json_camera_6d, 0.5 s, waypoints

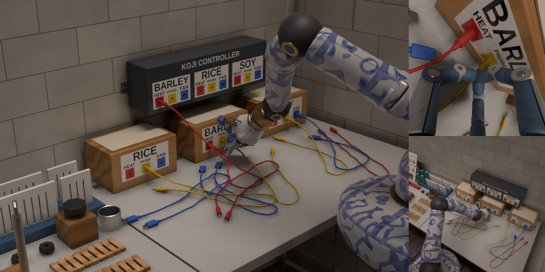R 75 25 1773, -45 41 79, 47 -65 60, 0, tips 0 -7 134, 6 4 131, -7 7 134. Base. Camera 1548, -1 -92 -38
{"arm": {"position": [0.075, 0.025, 1.773], "rotation": [-0.761, -0.642, -0.098, 0.468, -0.647, 0.602], "gripper": 0.000, "thumb": [0.000, -0.007, 0.134], "index": [0.006, 0.004, 0.131], "middle": [-0.007, 0.007, 0.134]}, "base": [0.000, 0.000, 0.000]}

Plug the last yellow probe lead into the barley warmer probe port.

{"arm": {"position": [0.076, 0.025, 1.773], "rotation": [-0.757, -0.646, -0.094, 0.472, -0.641, 0.605], "gripper": 0.015, "thumb": [0.000, -0.016, 0.133], "index": [0.012, 0.007, 0.132], "middle": [-0.014, 0.008, 0.132]}, "base": [0.000, 0.000, 0.000]}
